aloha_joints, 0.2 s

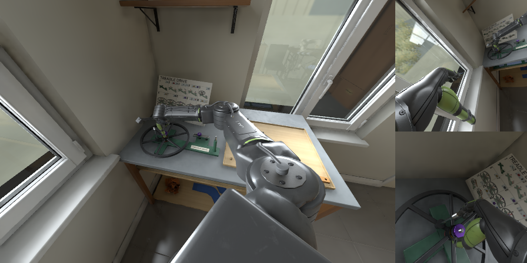R joints 73 45 -85 71 47 -62 66, 632 -361 81, -1 -1 -100, 88 -47 0, 55, tips 11 9 124, 24 78 126, 6 79 125, -10 40 66, -22 39 59. L joints 115 84 -30 130 -54 102 -142, 207 271 499, 24 -11 -97, -87 43 -26, 96, tips 15 12 123, 21 -106 124, 4 -106 125, -13 -107 122, -28 -104 102. Torso joints 401. Base. Head -48 42. Camera 77 -62 617, 50 -55 -67, -74 -67 0
[2.009, 1.471, -0.528, 2.268, -0.941, 1.785, -2.484, 1.00, 0.015, 0.012, 0.123, 0.021, -0.106, 0.124, 0.004, -0.106, 0.125, -0.013, -0.107, 0.122, -0.028, -0.104, 0.102, 1.276, 0.791, -1.478, 1.242, 0.816, -1.075, 1.144, 0.57, 0.011, 0.009, 0.124, 0.024, 0.078, 0.126, 0.006, 0.079, 0.125, -0.010, 0.040, 0.066, -0.022, 0.039, 0.059, 0.401, 0.000, 0.000, 0.000, -0.836, 0.734]

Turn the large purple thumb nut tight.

[2.011, 1.470, -0.527, 2.269, -0.939, 1.787, -2.482, 1.00, 0.015, 0.012, 0.123, 0.021, -0.106, 0.124, 0.004, -0.106, 0.125, -0.013, -0.107, 0.122, -0.028, -0.104, 0.102, 1.266, 0.820, -1.476, 1.326, 0.783, -1.105, 1.200, 0.51, 0.016, 0.015, 0.124, 0.024, 0.078, 0.126, 0.006, 0.079, 0.125, -0.010, 0.041, 0.066, -0.021, 0.039, 0.058, 0.401, 0.000, 0.000, 0.000, -0.836, 0.734]
